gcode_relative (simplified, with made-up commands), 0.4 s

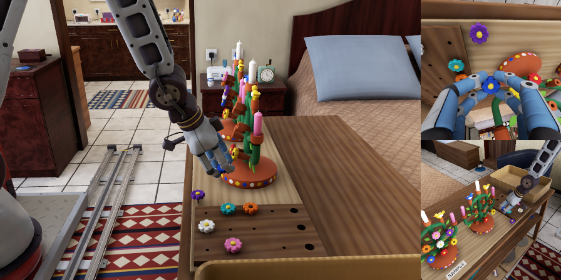R 703 268 112, 45 21 -87, -7 98 20, 8, tips 19 -12 145, 18 12 145, -18 13 145, -18 -14 145. Base. Camera 652 -433 512, 3 90 -42, 100 -4 -1

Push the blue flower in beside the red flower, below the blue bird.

G91 G1 X-10.7 Y67.8 Z9.6 A-3.0 B-15.7 C0.7 S0.0
